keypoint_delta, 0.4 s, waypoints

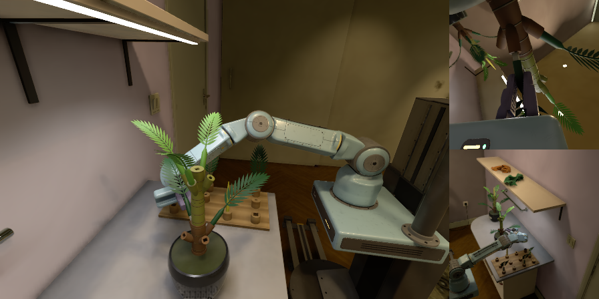R -81 333 440, 39 -10 -92, 91 -13 40, 11. Base. Camera 1313, 1 38 92, 100 -3 0

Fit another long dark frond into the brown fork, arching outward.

R505510491510498505490501497 B500500500
